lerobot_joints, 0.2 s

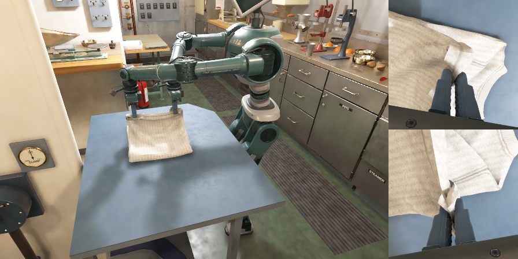R joints 91 -3 -105 80 -86 76 -111, 414 94 941, 0 0 -100, 24 -97 0, 6. L joints 88 14 -103 49 -82 79 -132, 612 132 946, 0 -1 -100, 24 -97 1, 7. Torso joints 445. Base. Camera 364 1174 1490, -4 -85 -52, -100 4 0
{"right_j1.pos": 91.2, "right_j2.pos": -3.3, "right_j3.pos": -104.6, "right_j4.pos": 80.0, "right_j5.pos": -85.9, "right_j6.pos": 75.8, "right_j7.pos": -111.3, "right_grip.pos": 6, "left_j1.pos": 88.3, "left_j2.pos": 13.7, "left_j3.pos": -102.5, "left_j4.pos": 48.5, "left_j5.pos": -82.4, "left_j6.pos": 78.9, "left_j7.pos": -131.6, "left_grip.pos": 7, "t1.pos": 445.0, "forward.pos": 0.0, "left.pos": 0.0, "turn_left.pos": 0.0}

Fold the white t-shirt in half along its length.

{"right_j1.pos": 91.2, "right_j2.pos": -3.5, "right_j3.pos": -104.6, "right_j4.pos": 79.9, "right_j5.pos": -85.9, "right_j6.pos": 75.8, "right_j7.pos": -111.2, "right_grip.pos": 6, "left_j1.pos": 88.4, "left_j2.pos": 13.8, "left_j3.pos": -102.5, "left_j4.pos": 48.6, "left_j5.pos": -82.5, "left_j6.pos": 78.9, "left_j7.pos": -131.7, "left_grip.pos": 6, "t1.pos": 445.0, "forward.pos": 0.1, "left.pos": -0.3, "turn_left.pos": 0.0}
